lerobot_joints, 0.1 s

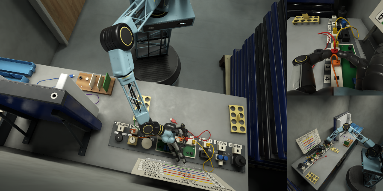R joints 36 70 35 81 46 42 -36, 895 33 79, 34 81 -48, 92 -39 -1, 13, tips 0 -21 158, 30 125 157, 0 15 160, -30 125 157. Torso joints 466. Base. Camera 993 -209 1140, -36 3 -93, 15 99 -3
{"j1.pos": 35.9, "j2.pos": 70.2, "j3.pos": 34.7, "j4.pos": 81.2, "j5.pos": 45.6, "j6.pos": 42.3, "j7.pos": -36.4, "grip.pos": 8, "thumb_x.pos": 0.0, "thumb_y.pos": -20.8, "thumb_z.pos": 158.0, "index_x.pos": 30.3, "index_y.pos": 125.3, "index_z.pos": 156.5, "middle_x.pos": 0.0, "middle_y.pos": 15.2, "middle_z.pos": 159.9, "ring_x.pos": -30.3, "ring_y.pos": 124.8, "ring_z.pos": 156.9, "t1.pos": 465.9, "forward.pos": 0.0, "left.pos": 0.0, "turn_left.pos": 0.0}

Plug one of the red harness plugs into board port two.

{"j1.pos": 35.5, "j2.pos": 69.6, "j3.pos": 34.7, "j4.pos": 81.2, "j5.pos": 45.6, "j6.pos": 42.4, "j7.pos": -35.7, "grip.pos": 0, "thumb_x.pos": 0.0, "thumb_y.pos": -1.5, "thumb_z.pos": 146.5, "index_x.pos": 30.3, "index_y.pos": 126.4, "index_z.pos": 156.2, "middle_x.pos": 0.0, "middle_y.pos": -14.8, "middle_z.pos": 139.6, "ring_x.pos": -30.3, "ring_y.pos": 126.6, "ring_z.pos": 155.9, "t1.pos": 465.9, "forward.pos": 0.0, "left.pos": 0.0, "turn_left.pos": 0.0}
